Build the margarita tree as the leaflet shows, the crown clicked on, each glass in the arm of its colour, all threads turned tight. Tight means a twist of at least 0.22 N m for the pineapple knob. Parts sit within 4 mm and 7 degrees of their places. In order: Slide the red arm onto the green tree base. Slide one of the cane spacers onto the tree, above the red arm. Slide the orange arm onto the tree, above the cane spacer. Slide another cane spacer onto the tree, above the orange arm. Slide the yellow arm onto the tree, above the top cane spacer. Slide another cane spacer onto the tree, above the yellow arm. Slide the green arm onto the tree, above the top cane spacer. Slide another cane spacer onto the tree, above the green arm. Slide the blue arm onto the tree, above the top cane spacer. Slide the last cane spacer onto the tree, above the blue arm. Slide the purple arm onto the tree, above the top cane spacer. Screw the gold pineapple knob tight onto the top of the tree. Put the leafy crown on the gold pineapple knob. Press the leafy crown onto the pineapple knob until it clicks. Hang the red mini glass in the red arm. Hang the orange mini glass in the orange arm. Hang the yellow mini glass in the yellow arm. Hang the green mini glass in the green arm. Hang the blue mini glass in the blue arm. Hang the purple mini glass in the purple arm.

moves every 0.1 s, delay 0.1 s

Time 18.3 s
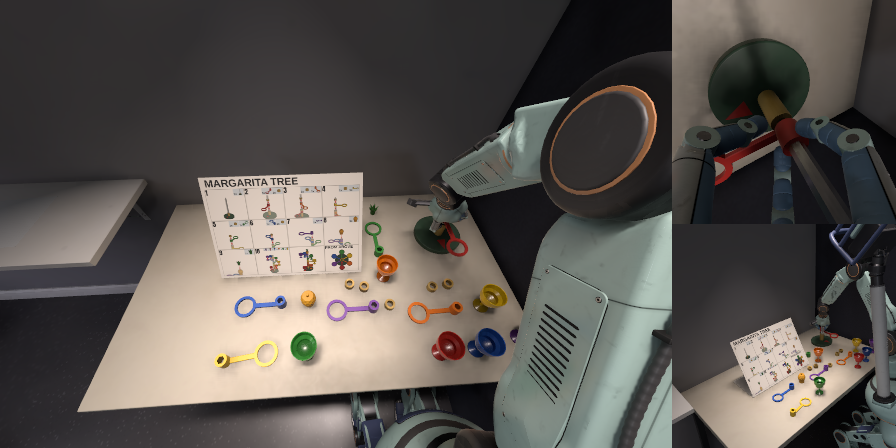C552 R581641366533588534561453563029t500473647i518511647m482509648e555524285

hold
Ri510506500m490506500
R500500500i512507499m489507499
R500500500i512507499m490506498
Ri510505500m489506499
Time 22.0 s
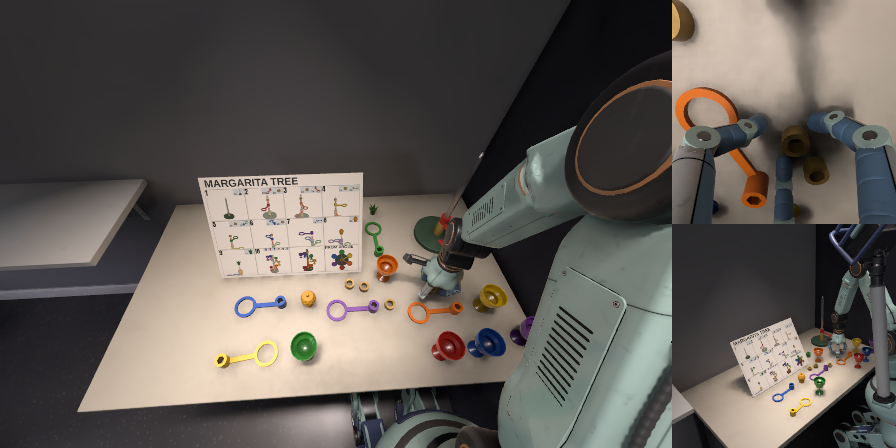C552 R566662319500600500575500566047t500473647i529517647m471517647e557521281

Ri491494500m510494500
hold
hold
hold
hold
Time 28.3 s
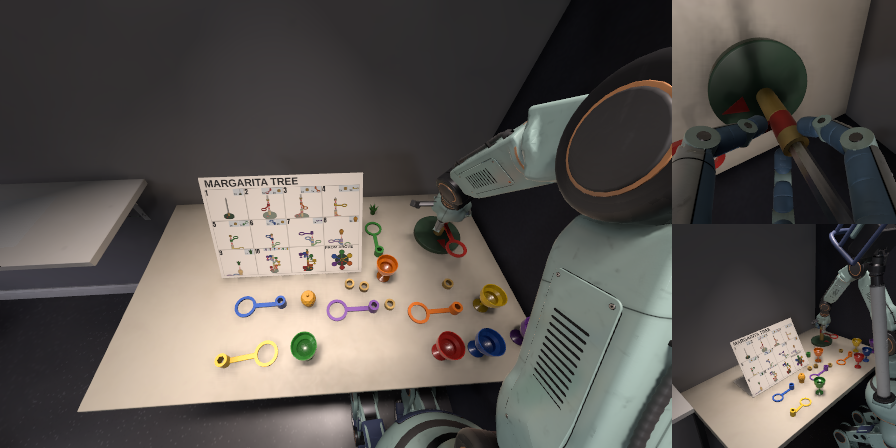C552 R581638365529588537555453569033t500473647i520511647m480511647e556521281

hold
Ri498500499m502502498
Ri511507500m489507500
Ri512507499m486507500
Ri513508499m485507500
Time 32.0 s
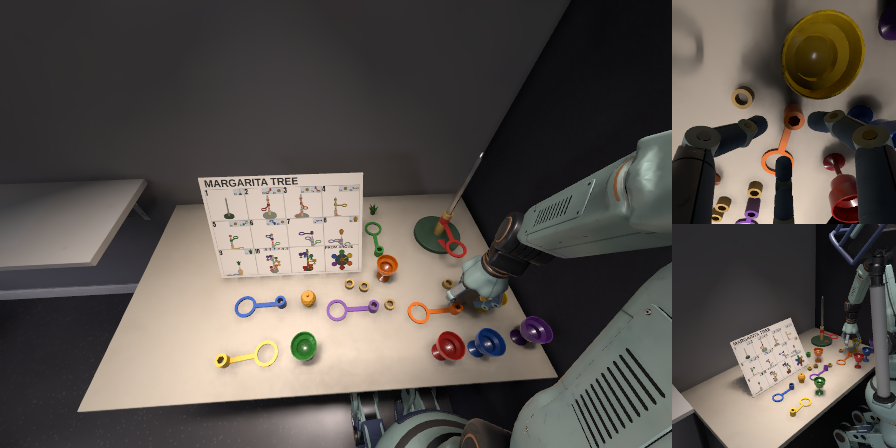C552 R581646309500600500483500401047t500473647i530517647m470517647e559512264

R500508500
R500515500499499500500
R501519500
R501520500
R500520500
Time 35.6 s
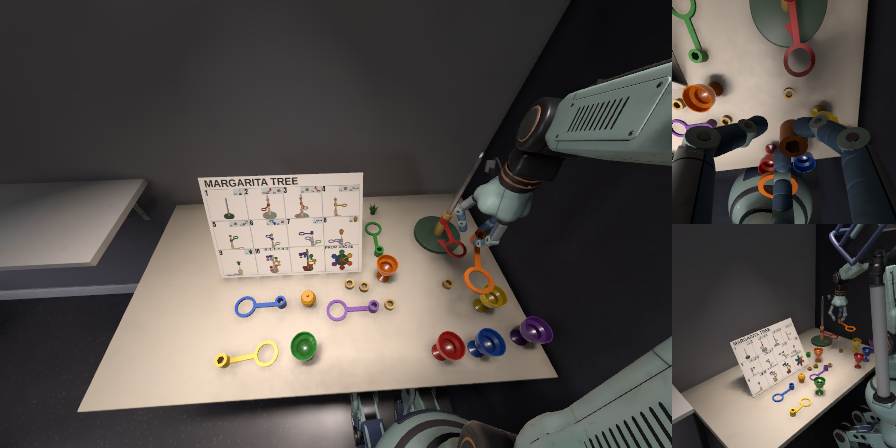C552 R578604332500600500591500458029t500473647i518508646m481509647e554509255

R503459531500454500500
R503458534500455501500
R504458537500454501500
R505459539500455500500
R506464542500458500500
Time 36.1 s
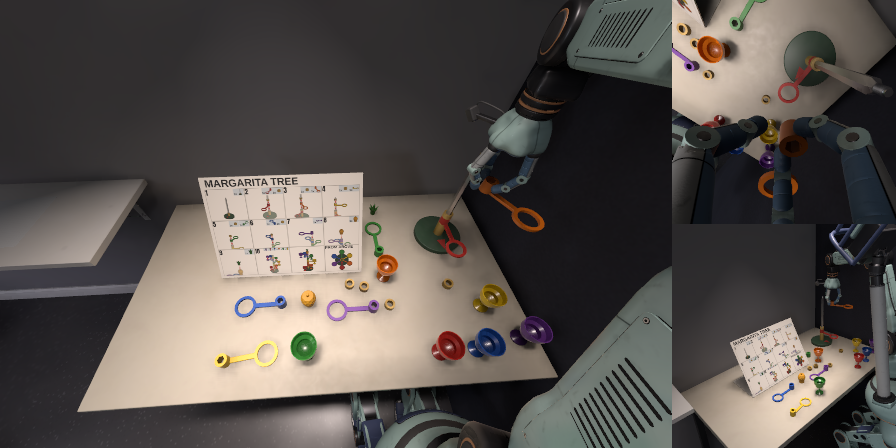C552 R580580350499600500591500542029t500473647i518508646m481509647e557513266

R506472542500465500500
R505482535500476500500
R504491525500486500500
R502496513501493500500
hold
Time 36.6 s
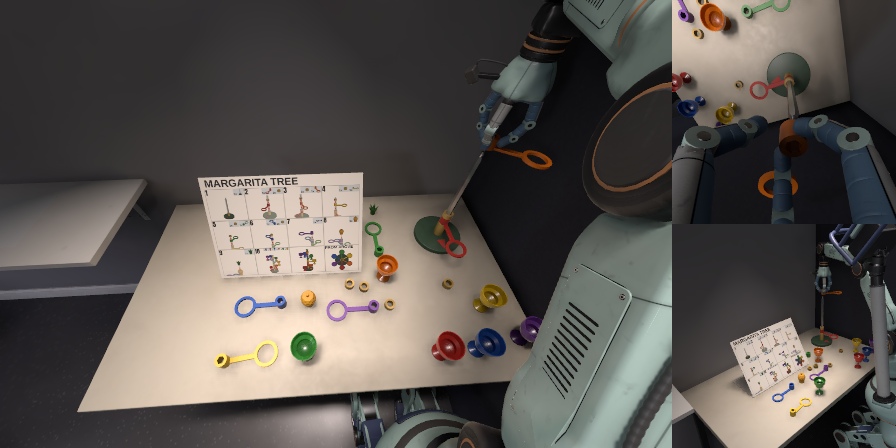C552 R582571366499600500567501574029t500473647i518508646m481509647e562523282

R500500500
hold
R500502501
R500506501500502500500
R499510501500503499500
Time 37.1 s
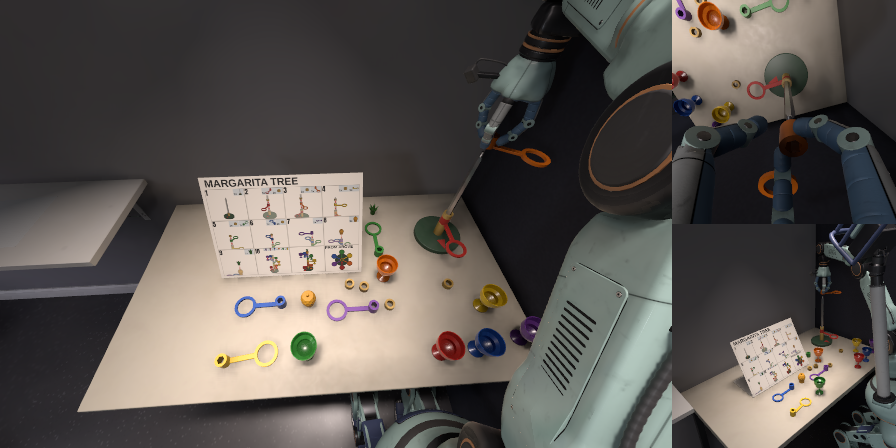C552 R582572366499600500568500574029t500473647i518508646m481509647e562522282

R499513501
R499515500
R500517500
R499519500502500498500
R499521499508500492500
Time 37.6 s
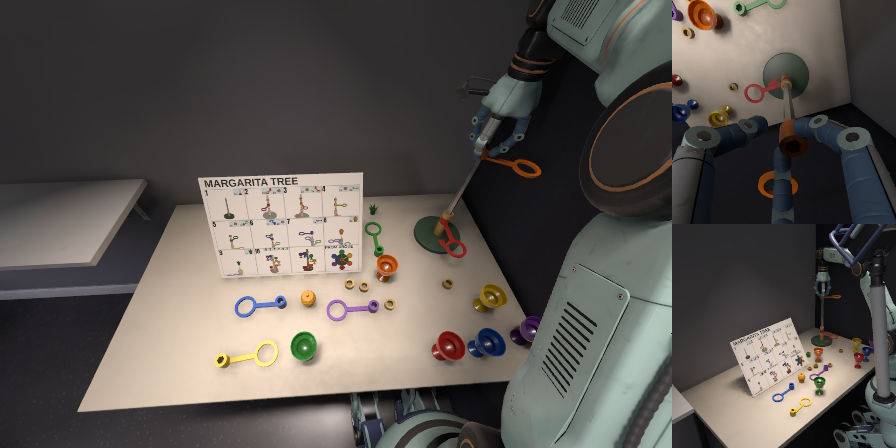C552 R581581366501600501569498572029t500473647i518508646m481509647e561521281

R498523498514500486500i498502501m503501499
R497524497517500483500i498504502m506503499
R498525498517500483500i496505502m508504498
R498528499515500485500i493505501m511504497
R498532500511499489500i490503499m512503496
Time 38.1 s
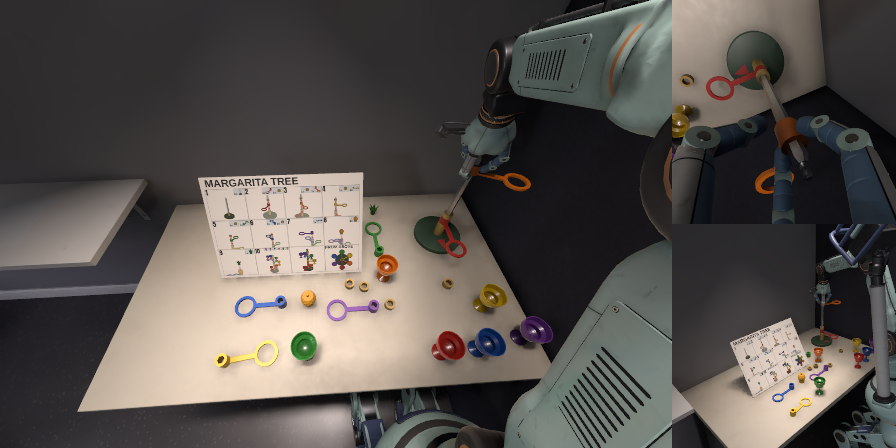C552 R581594366528592528564460566031t500473647i519512649m482510647e554513266

R499536501506499495500i488500496m513502496
R500540501
R500542501
R500541501i498495497m503498500
R500542501i497493495m504497499
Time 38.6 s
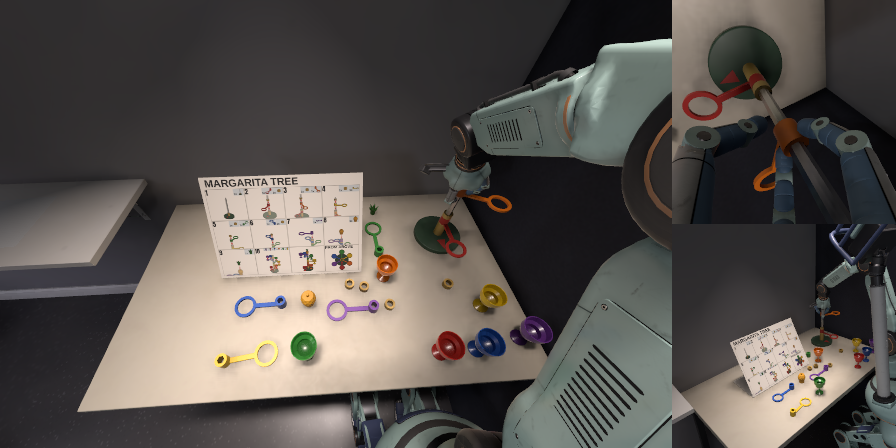C552 R581615366532589533561454564031t500473647i518512648m481511648e554515271

R500540501i498492495m507496498
R500533500i495494494m510496496
R500525500i494497496m513496494
R499514500i491501498m515497493
hold
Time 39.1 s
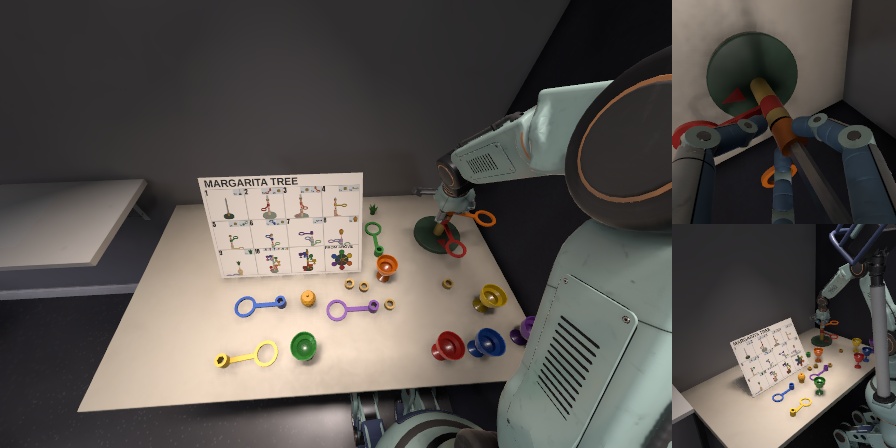C552 R581631366532589533561454564029t500473647i518507645m481509647e554520279

hold
hold
Ri509505500m491505500
Ri510506498m488507500
Ri510505497m488507499
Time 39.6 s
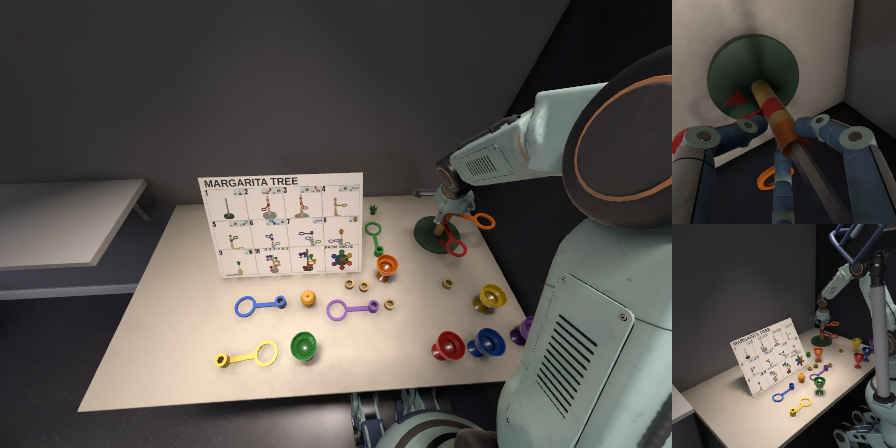C552 R581631366532589533561454564037t500473647i523511645m476513647e555520279

Ri511506500m490506500
Ri505504502m497502500
Ri501503503m501500501
hold
Ri498500501m502500500
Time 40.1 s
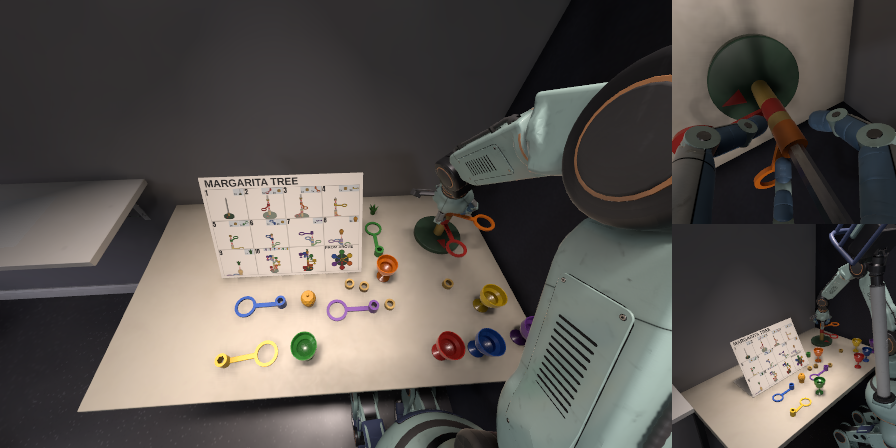C552 R581631366532589533561454564048t500473647i531517646m470517647e555520279

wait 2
Rt500480500i511506500m489507500
hold
Rm491505500
hold
Ri501501500
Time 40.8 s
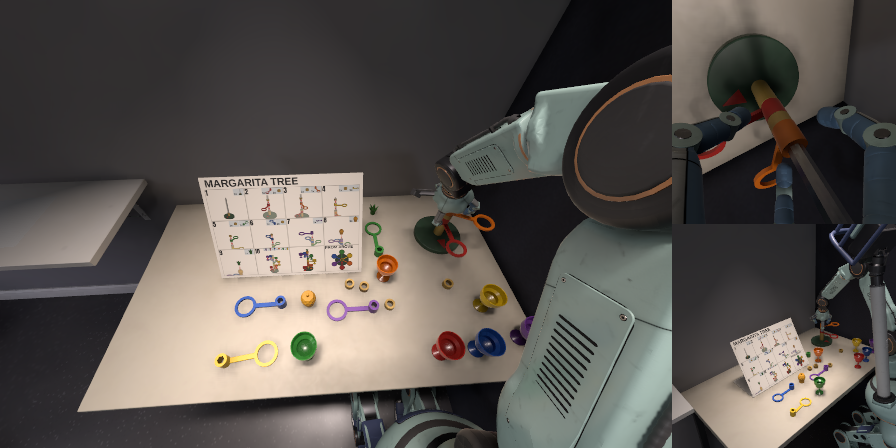C552 R581631366532589533561454564076t500454647i540523646m460523647e555520279

hold
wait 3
R495498494
R489495488
R486494485500498500500
R489494485499495501500
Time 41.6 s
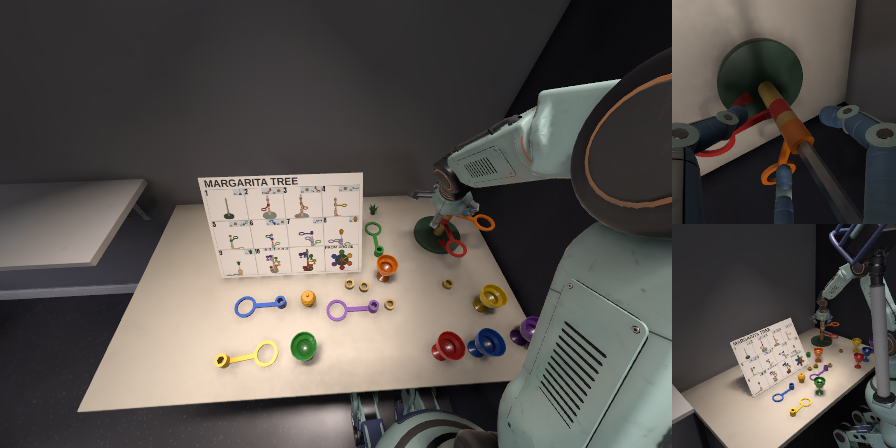C552 R577629362532589534560454565077t500453647i540523646m460523647e553517275

R498494489497486502500
R506495492495478503500
R511495494495475503500
R513495497495474503500
R514495498494472502500
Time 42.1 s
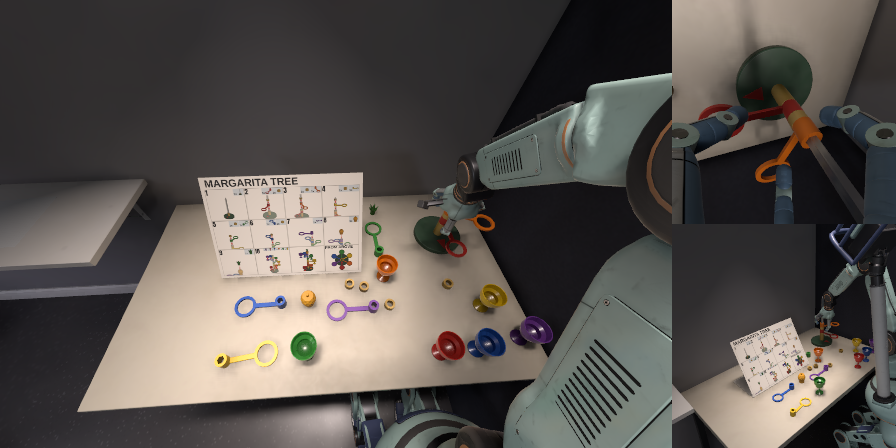C552 R580627358515592535534462586077t500453647i540523646m460523647e556514269

R514496498494469502500
R517496499493465501500
R521495499491460500500
R526496501489459499500
R530497502488458497500
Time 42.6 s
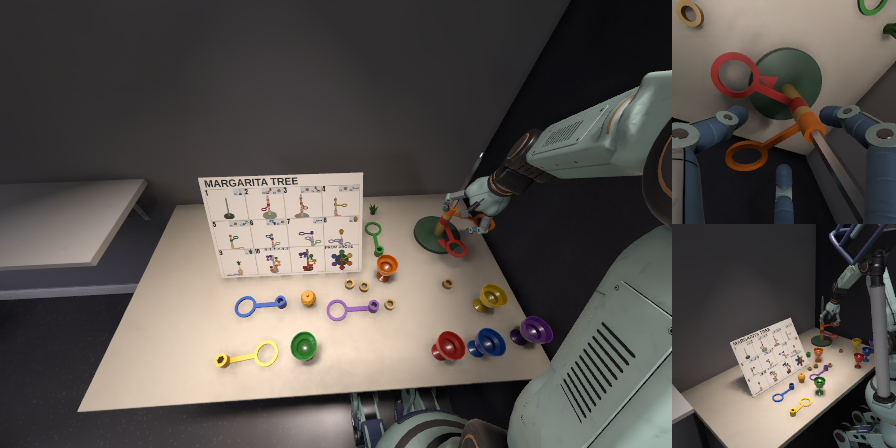C552 R589624357493597523472476593077t500453647i540523646m460523647e564518275

R532500503489457494500
R531503504490458492500
R528505505492458492500
R522508504494462493500
R514513503497473495500
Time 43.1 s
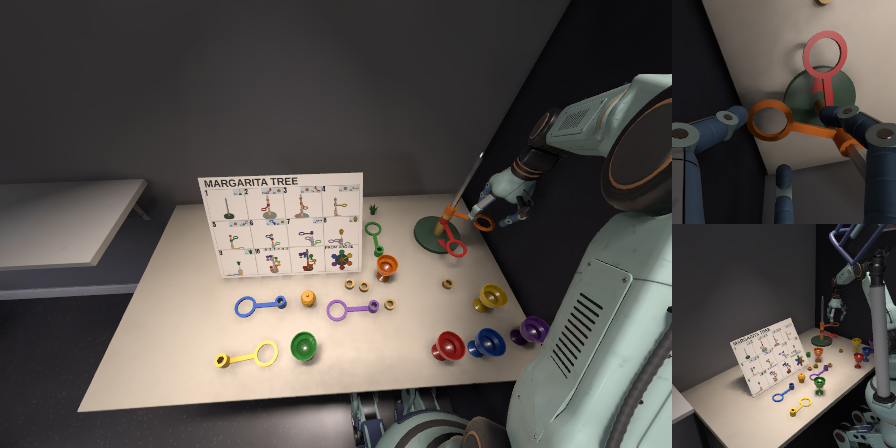C552 R605626358497600502413496549077t500453647i540523646m460523647e572527286

R506517501499486497500
R502518500500494498500
R500517500
R500510500
R500503500
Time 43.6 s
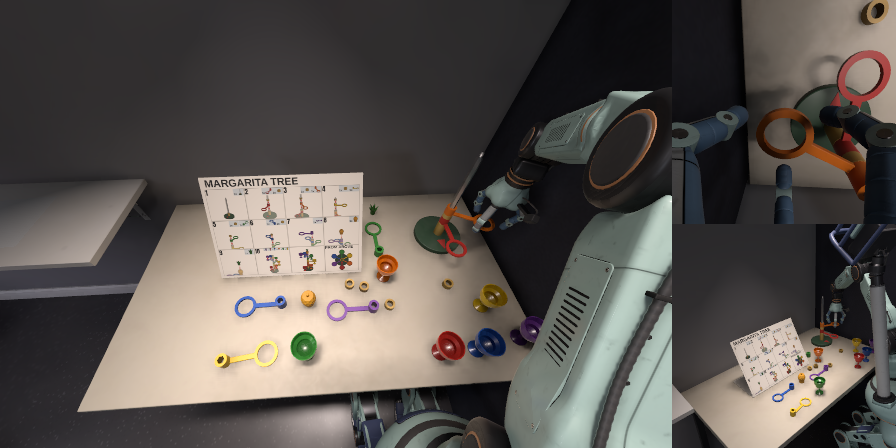C552 R607634359499600500407499536077t500453647i540523646m460523647e573530290

hold
hold
Rt500511500i491495500m509495500
hold
hold
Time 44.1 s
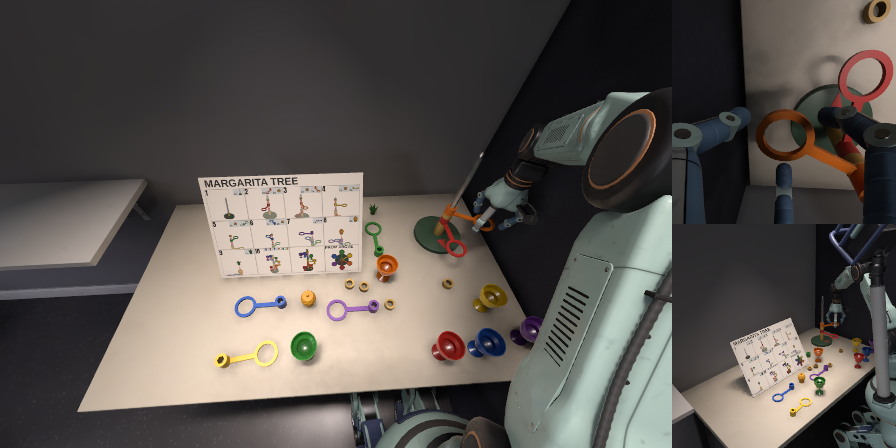C552 R607634359499600501407499537063t500461647i535520647m465520647e573530290

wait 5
Ri498499500
Ri497499500
Ri496499500m502499499
Ri496499500m503498499
Rm504498499
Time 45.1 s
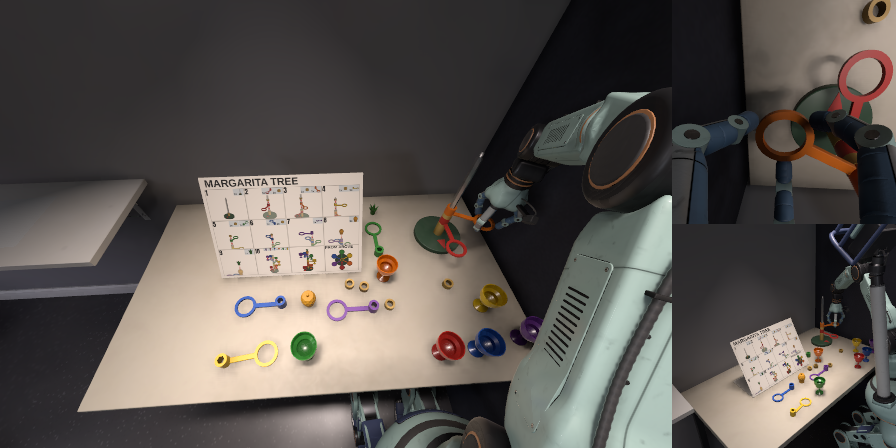C552 R607634359499600501407499537056t500464647i531518647m468518647e573530290

R499500499m505498499
R499500498i498499499m506498499
R499500498m507498499
Ri499499498
hold
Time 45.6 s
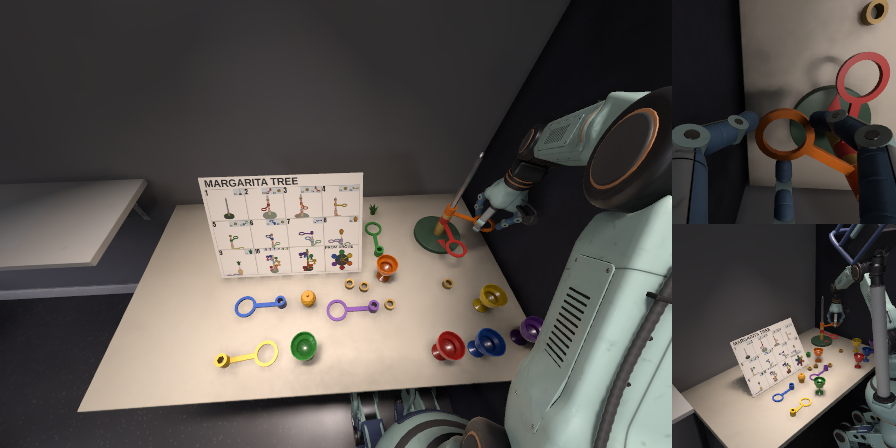C552 R606634358499600501407499537055t500464647i532518646m470517646e573530289

hold
Rt500489500i512507501m486508500
Ri518511500m482510500
Rm482510499
Ri503502500m494503500
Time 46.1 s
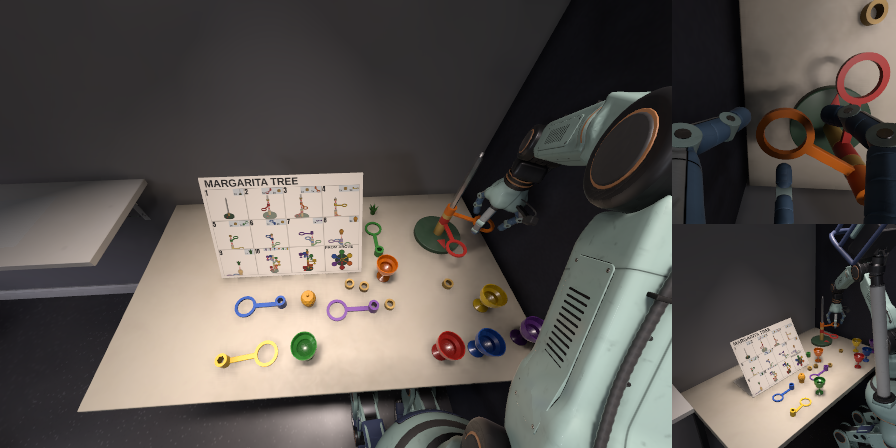C552 R606634358499600501407499537085t500454647i547527646m456525647e573530289

Ri495497500m502499500
Ri493496500m505497500
Ri495497500
Rm503499500
hold
hold
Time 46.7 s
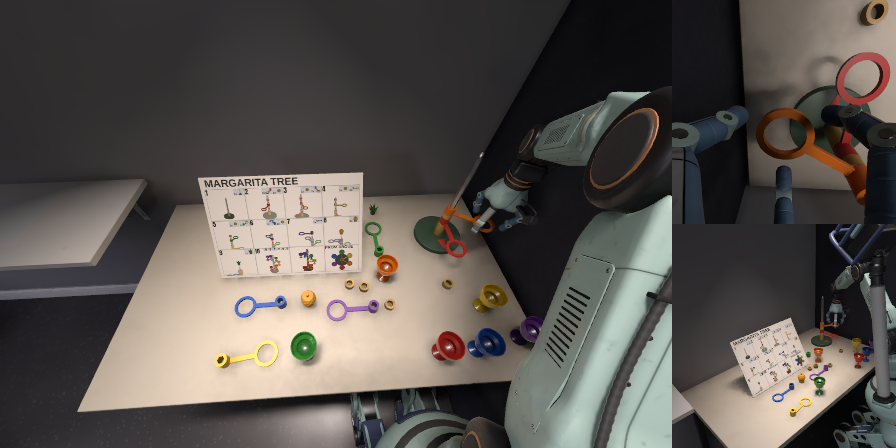C552 R606634358499600501407499537078t500453647i541524647m459524646e573530289

R500494500
R500488500
R500485500
R500487500
R500492500
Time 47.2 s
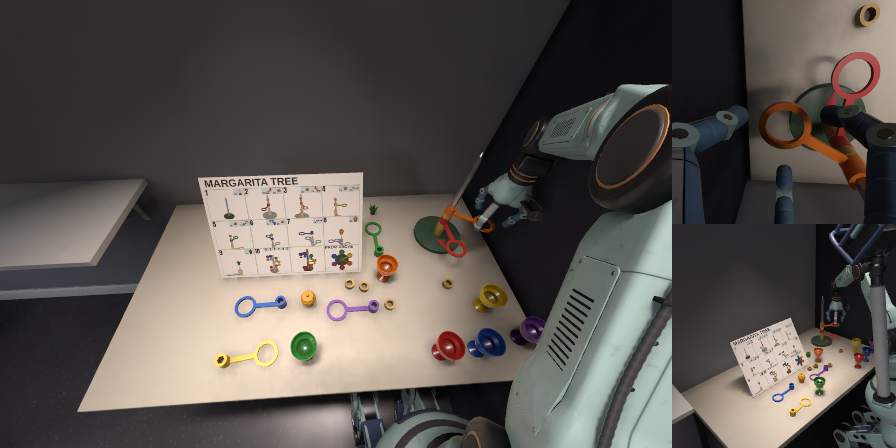C552 R606629358500600501407499537078t500453647i541523647m459524646e572528288

hold
hold
hold
Rt500520500i488494500m511493500
hold
Ri491495500
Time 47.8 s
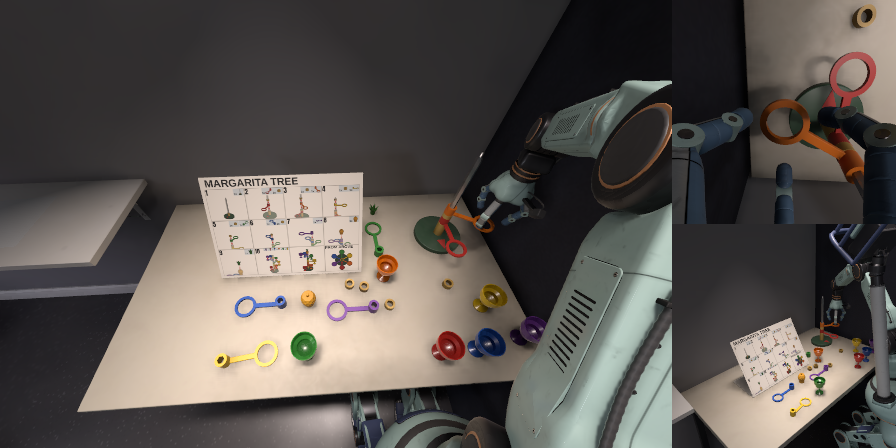C552 R606628358499600501407499537056t500468647i533520647m467519647e572528287

hold
hold
hold
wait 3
R500494499500501500500
R499489497500503500500
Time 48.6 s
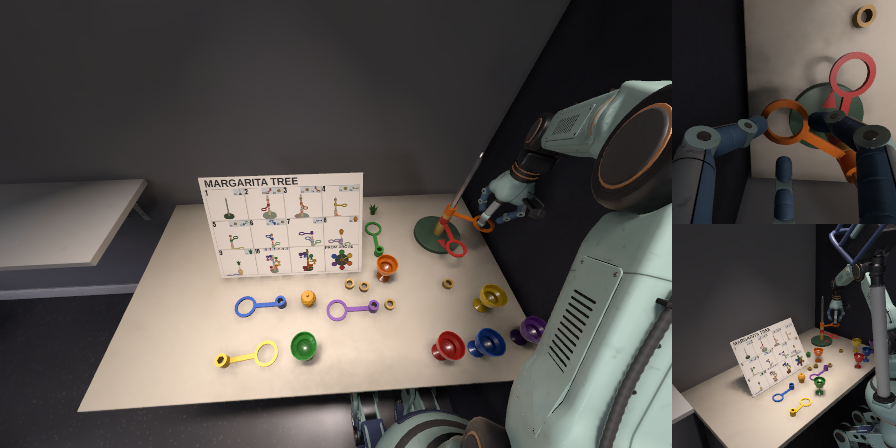C552 R606627358499600501407499537048t500473647i530517647m470517647e572528287

R494490489500509500500
R487494479499516500500
R480499468499523500500
R476505460500529500500
R474514457500532500500
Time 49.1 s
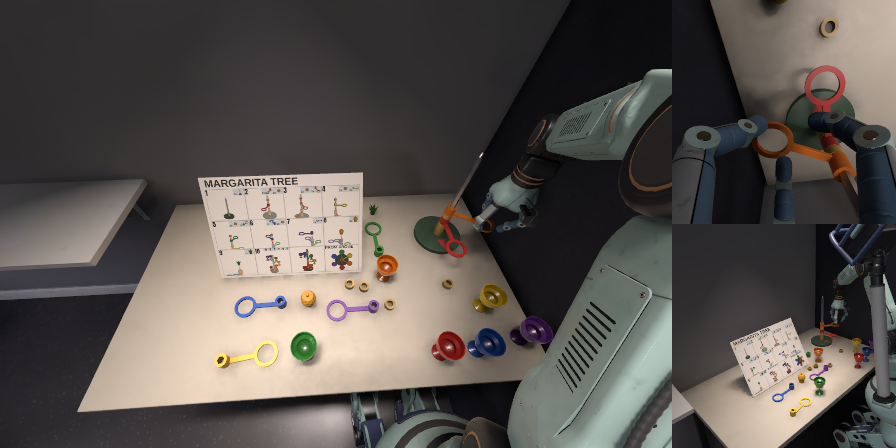C552 R599625345500600501425500566048t500473647i530517647m470517647e566519277

R474521457500532500500
R475528460499530501500
R475533464499528501500
R478534472499524500500
R480533478500518500500
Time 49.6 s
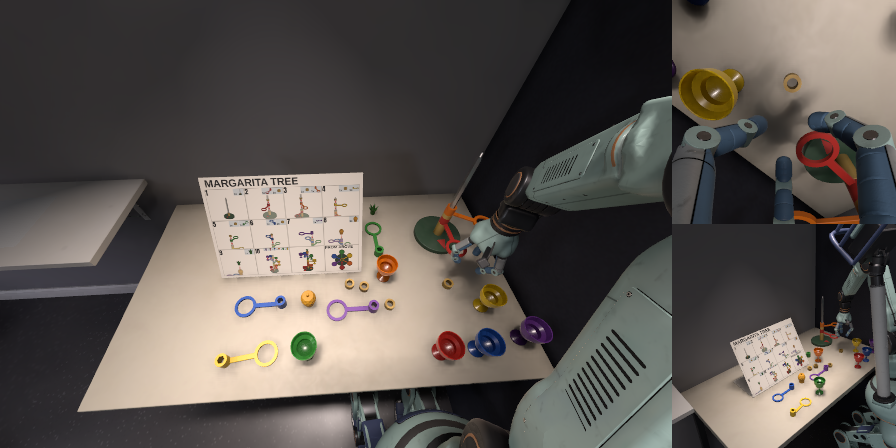C552 R586641324500600500470500595048t500473647i530517647m470517647e561515270

R485526485500512501500
R490518491500507501500
R495510497
hold
R500500500
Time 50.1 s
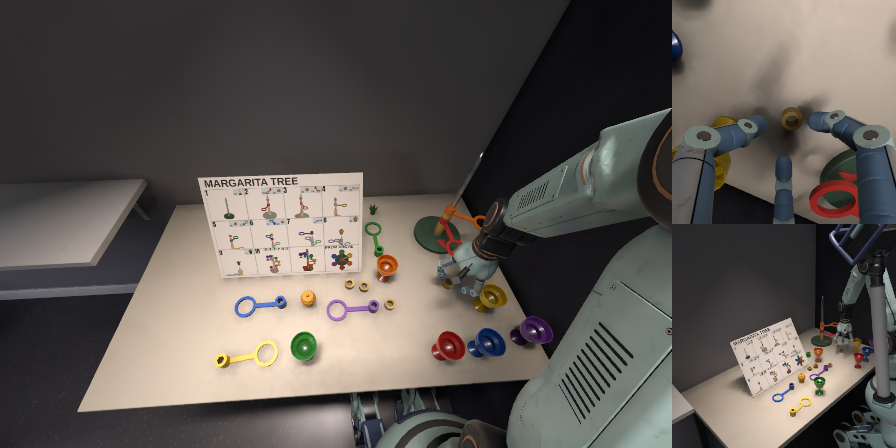C552 R581649320499600500481500598048t500473647i530517647m470517647e561516273

hold
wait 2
R501507500
R501515500499500499500
R501520500
R500521500
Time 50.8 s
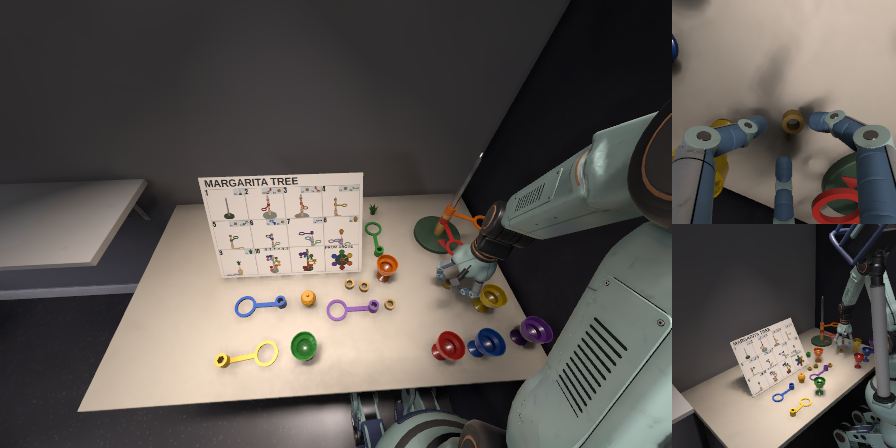C552 R581653320500600499481501598048t500473647i530517647m470517647e562519277

R500520499
R500517500
R500510500
R500503500
hold
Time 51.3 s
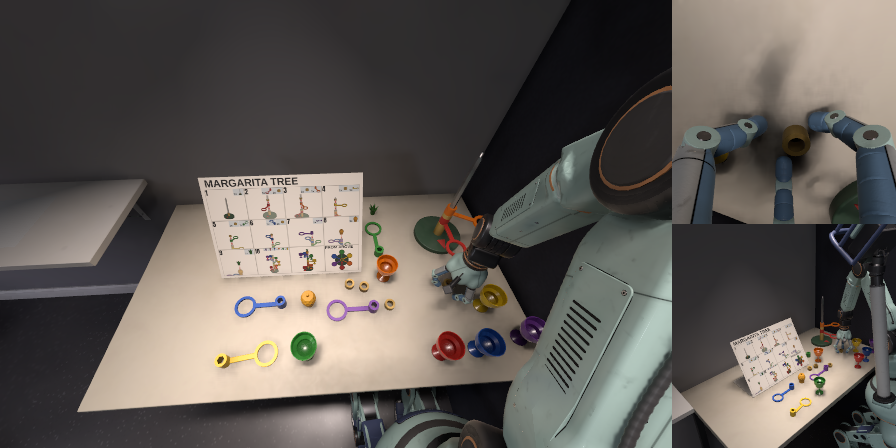C552 R581662320500600499481501598048t500473647i530517647m470517647e564523282

hold
Ri492495500m508495500
Ri490494500m510494500
hold
hold
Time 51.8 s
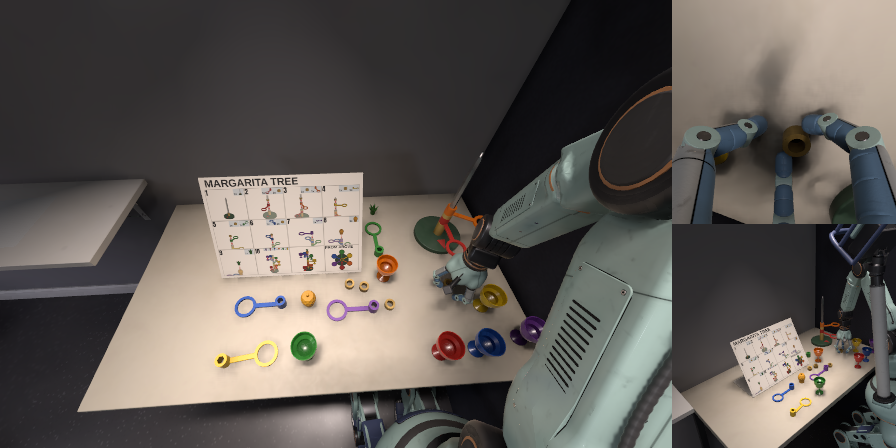C552 R581662320500600499481501598035t500473647i522513647m478512647e564523282

hold
Ri498499500m502500500
Ri497499500m503500500
Ri496499499
Rm504500499
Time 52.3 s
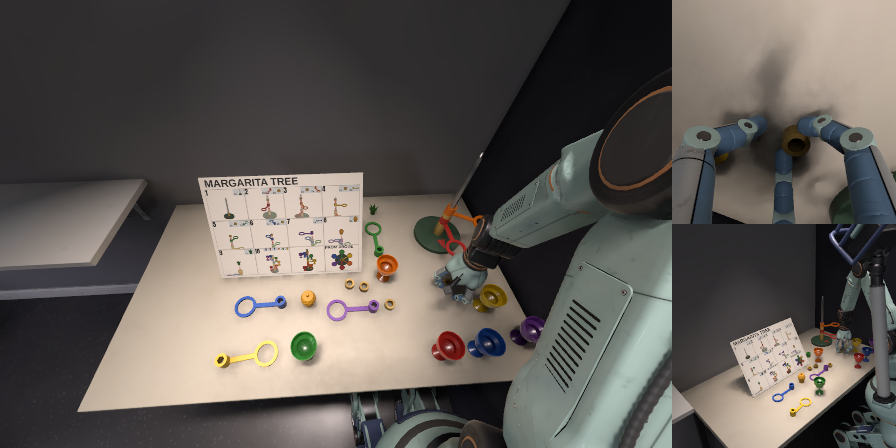C552 R581662320500600500481501598033t500473647i520511647m480511647e564523282

Ri496499498
Ri496499497m505500498
Rm505500497
R500499500
R500492500
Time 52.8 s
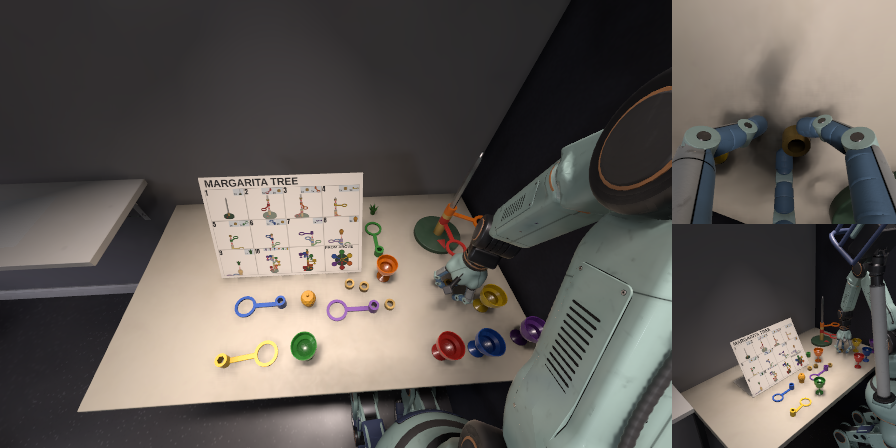C552 R581662320500600499481501598032t500473647i520511646m481512646e564523282

R500482501
R500470502500501500500
R500461504500503500500
R500453509500506500500
R499448515500509500500
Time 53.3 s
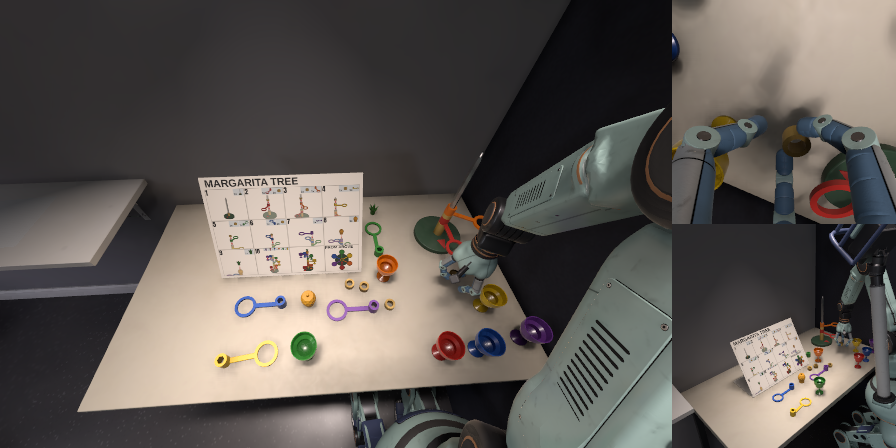C552 R581644322500600500486500599032t500473647i520511645m481512646e560515270

R499447520500511501500
R499447522500511501500
R499448523500511500500
R499448524500511500500
R499449524500511500500
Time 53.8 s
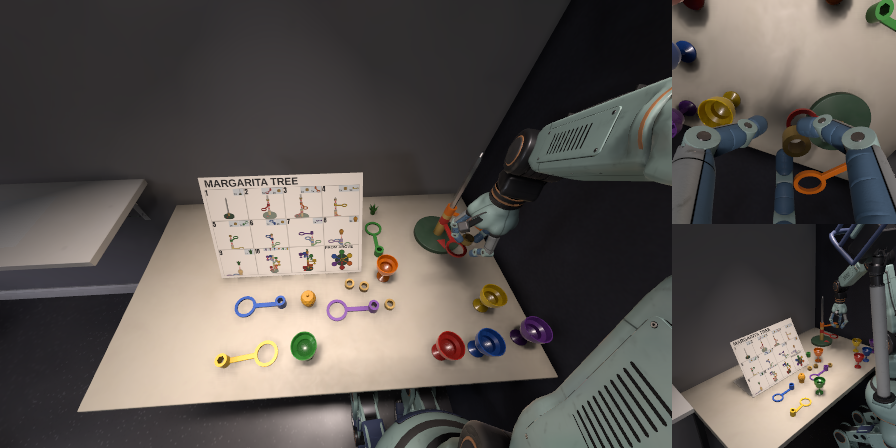C552 R581615333500600500506500600032t500473647i520511645m481512646e556511261

R499448525500511500500
R500449527500511500500
R500450529500511501500
R501452531500511501500
R502456533500511500500
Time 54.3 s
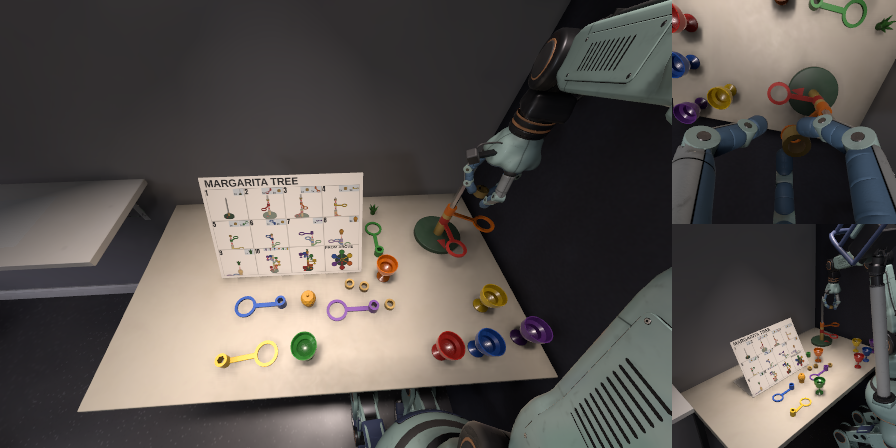C552 R580587348499600500527500596032t500473647i520511645m481512646e557512265

R503463535500510500500
R504472536500508500500
R504484531500505500500
R503493523500503500500
R502499512501502500500
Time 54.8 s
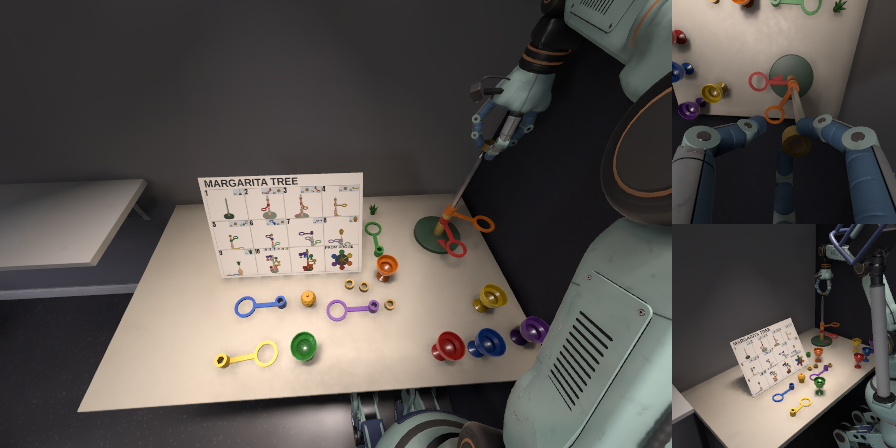C552 R582574364500600500539500592032t500473647i520511645m481512646e561521280

R501501504
hold
hold
R500505501
R500510501499500500500
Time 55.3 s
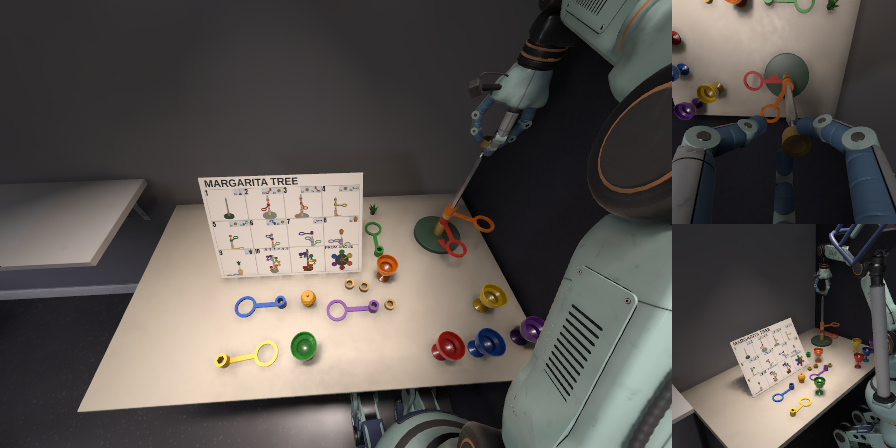C552 R582575365500600501540499592032t500473647i520511645m481512646e561521280

R500513500
R500514500
R500515500
R500517500501500500500
R500519499506500498500
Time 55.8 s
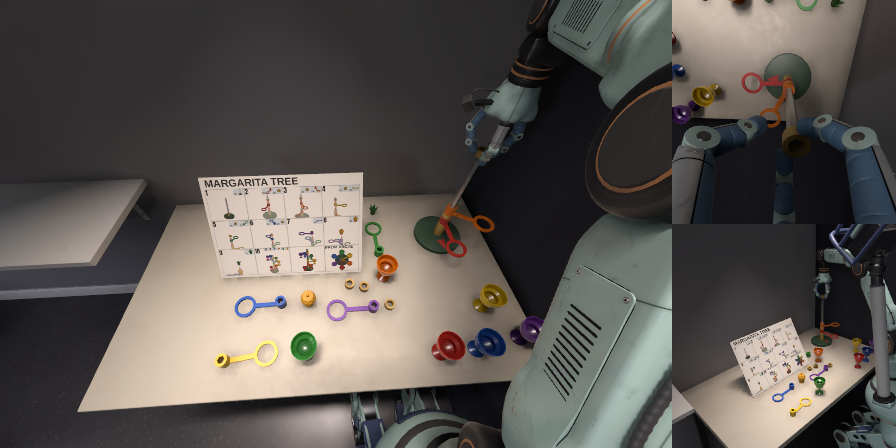C552 R582583365500600500540500592032t500473647i520511645m481512646e561521280

R500521498512500495500
R499521497517500492500
R499522498520500490500
R499523498522500490500
R499525498521500491500
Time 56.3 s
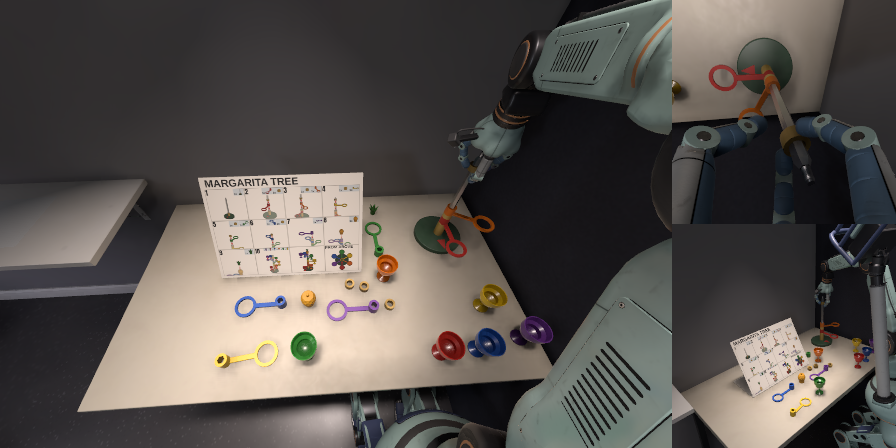C552 R582595365513594531538466586032t500473647i520510645m481511645e556512264

R499529498513499494500
R499534500506499497500
R500538501
R500538500
R500539500
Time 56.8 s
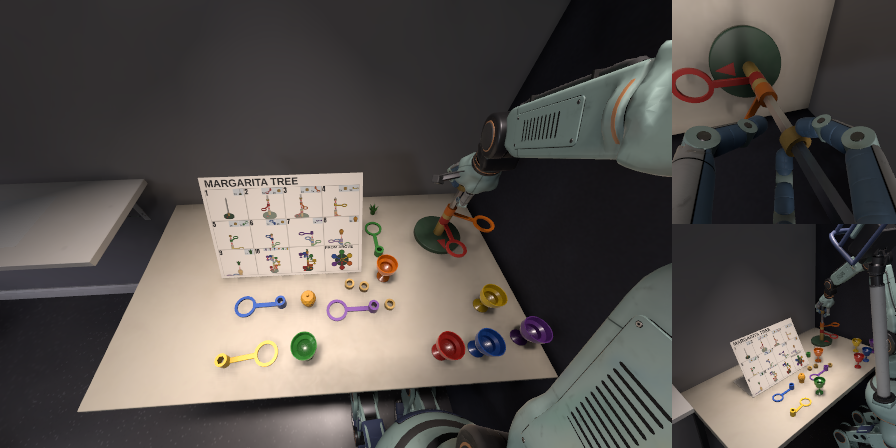C552 R582613364518589543535454581031t500473647i520510645m481511645e555512265

R500537501
R500531500
R500522500
R500512500
hold
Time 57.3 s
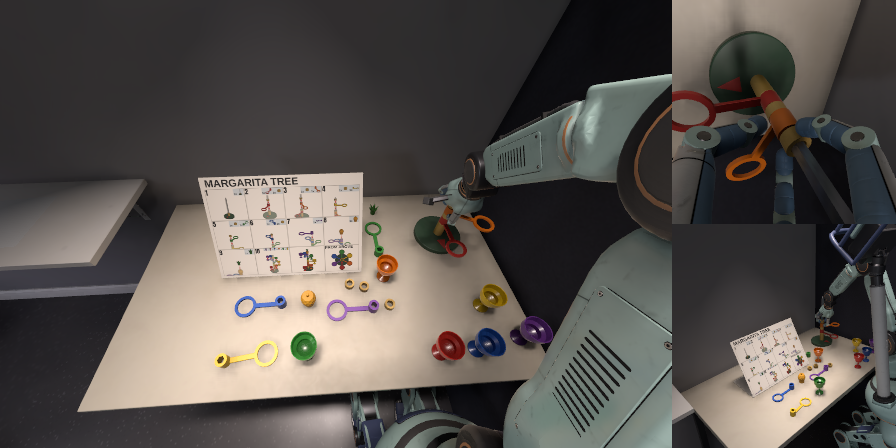C552 R582627365518589543535454581031t500473647i519510645m481511645e557516272

hold
Ri509505500m491505500
Ri511506498m488507499
Ri510506497m489506498
Ri509505500m492504500
Ri503503503m498501502
